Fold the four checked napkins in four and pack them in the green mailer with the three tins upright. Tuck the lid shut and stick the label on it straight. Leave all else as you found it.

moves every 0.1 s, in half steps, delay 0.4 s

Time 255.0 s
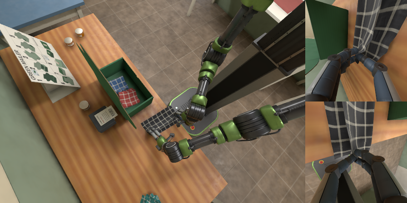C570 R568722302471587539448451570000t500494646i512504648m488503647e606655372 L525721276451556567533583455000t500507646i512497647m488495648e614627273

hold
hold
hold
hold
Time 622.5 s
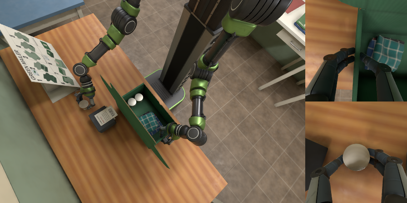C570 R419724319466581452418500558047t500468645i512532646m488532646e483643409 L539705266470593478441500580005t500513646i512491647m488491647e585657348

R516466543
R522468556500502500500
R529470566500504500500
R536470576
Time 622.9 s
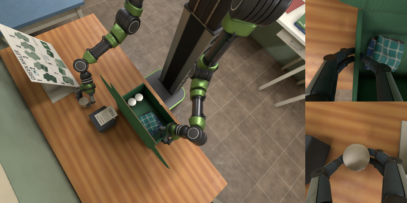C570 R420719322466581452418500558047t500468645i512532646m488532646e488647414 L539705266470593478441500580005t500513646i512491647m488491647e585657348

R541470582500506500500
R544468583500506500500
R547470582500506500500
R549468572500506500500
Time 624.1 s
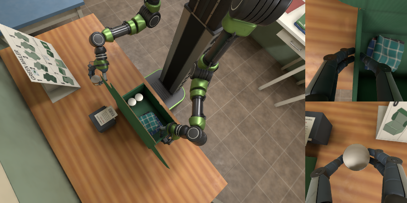C570 R440703354462581456424500565047t500468645i512532646m488532646e520657442 L539705266470593478441500580005t500513646i512491647m488491647e585657348

R566452526500514500500
R560456525500514500500
R554460521498514501500
R544466519498510501500
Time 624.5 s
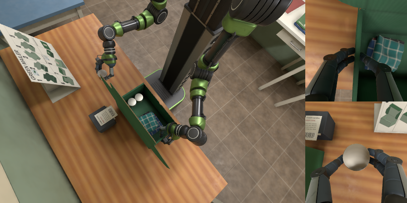C570 R451695359459581459429500571047t500468645i512532646m488532646e530656450 L539705266470593478441500580005t500513646i512491647m488491647e585657348

R535474514500508500500
R522482509
hold
hold
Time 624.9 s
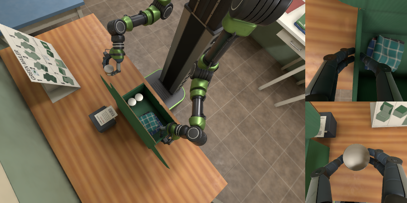C570 R461688363455581462435500576047t500468645i512532646m488532646e536654458 L539705266470593478441500580005t500513646i512491647m488491647e585657348

hold
hold
hold
R502500504
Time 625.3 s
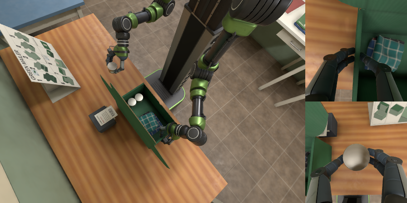C570 R464685364454581464437500578047t500468645i512532646m488532646e537654460 L539705266470593478441500580005t500513646i512491647m488491647e585657348

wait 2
R500500504 L494498512
R496500506 L487498519
R492500511500502500500 L479498530
R489498514 L473498537
R488498517 L470498543
R488498517 L468498549
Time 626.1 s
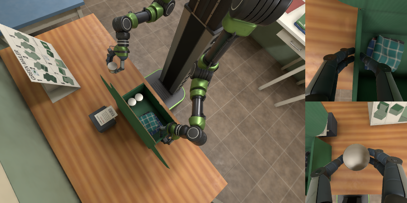C570 R464686365454581464437500578047t500468645i512532646m488532646e538653460 L539705267470593478440500580005t500513646i512490647m488491647e585657349

R486498518498502501500 L464500550
R486498518 L463498553
R484498518 L461498554
R484500518 L460498556t500492497i500510495m500507497
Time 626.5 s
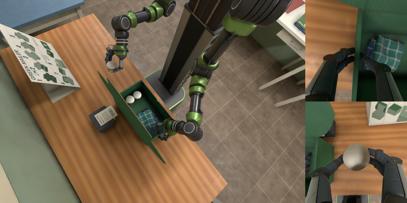C570 R462686367454581464438500578047t500468645i512532646m488532646e539653460 L534705273470593478440500580005t500513646i512490647m488490647e586657354

R483500519500502500500 L460500556
R483500519 L459498557
R483498521 L460498556
R485498520500502500500 L460498556
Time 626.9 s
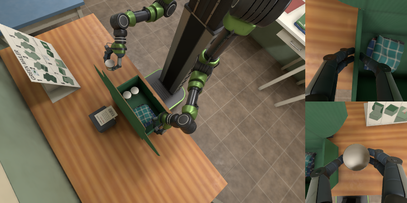C570 R460686369454581464439500579047t500468645i512532646m488532646e540653459 L527705281470593478440500580005t500512645i512490647m488490647e588657359

R484498518 L461498554
R486498518 L463500553
R485498516 L466498549
R487498515 L469498546
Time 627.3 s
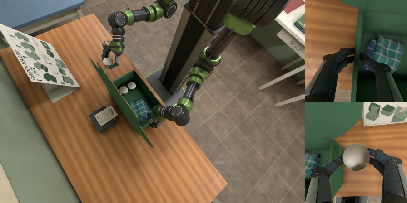C570 R457686372454581464439500579047t500468645i512532646m488532646e541653457 L520705290470593478440500580005t500512646i512490647m488490647e591656363

R489500514500502500500 L471498541
R491500513 L475498536
R492498511 L479498530
R494498510 L483498526
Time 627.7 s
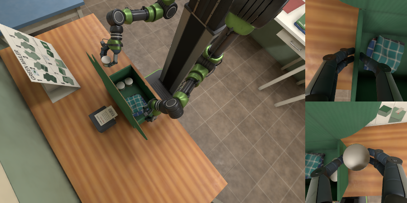C570 R454685375453581464440500580047t500468645i512532646m488532646e541654455 L514705299470593478441500580005t500512646i512490647m488490647e595656365

R496498506t500515497i500485496
L495498509
hold
hold
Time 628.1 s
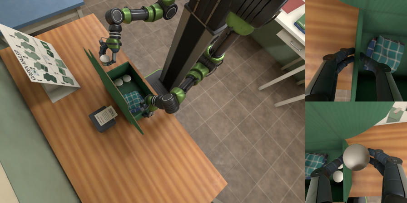C570 R452686377453581465440500580047t500468645i512532646m488532646e541654454 L510705304470593478441500580005t500512646i512490647m488490647e597656365

hold
hold
R498498505 L496498511
R494498510 L489498519
R490498516 L482498528
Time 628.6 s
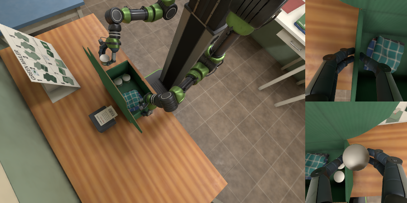C570 R452686377453581465440500580047t500467645i512531646m488532646e541654454 L510705305470593478441500580005t500513646i512491647m488490647e597656365

R487498519 L477498535
R486498522 L475498541
R482500524 L472500544
R482500524 L469500548
R482500526 L466498549
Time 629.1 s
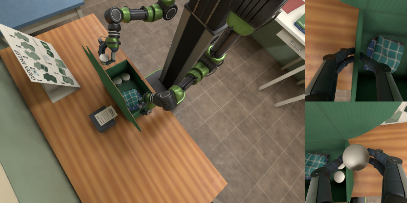C570 R451686378453581465440500580047t500467645i512531646m488532646e541654453 L508705307470593478441500580005t500512646i512490647m488490647e598656364

R480498527 L465498552
R478498528 L463498553
R478498528 L464498555
R479500530 L464498555
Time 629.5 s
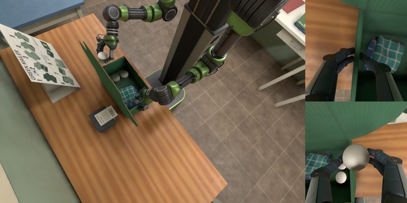C570 R448686382453581465440500580047t500467645i512531646m488532646e541654451 L503705314470593478441500580005t500512646i512490647m488490647e600656363

R481500529 L464498555
R480498527 L463498553i500509496m500508496
R480498527 L465498552
R481498525 L466498549
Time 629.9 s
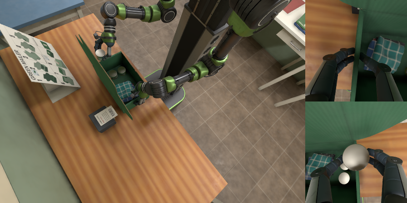C570 R444686386453581465440500580047t500467645i512531646m488532646e540655448 L497705323470593478440500580005t500512646i512490647m488490647e601656360

R482500524 L469498546
R484498523 L471498542
R485498520 L476498538
R487498519 L479498534
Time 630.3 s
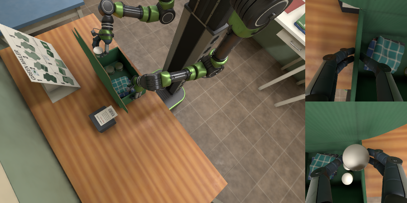C570 R441686391453581465440500580047t500467645i512531646m488532646e538655446 L491705331470593477440500580005t500512646i512490647m488490647e599656357

R490498516 L481498531
R493498512 L485498525
R495498509
L497498508
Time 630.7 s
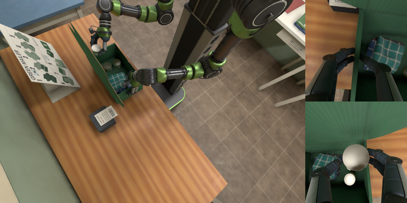C570 R437686394453581465440500580047t500467645i512531646m488532646e536656445 L486705338470593478440500580005t500512646i512490647m488490647e597656356

hold
hold
hold
hold
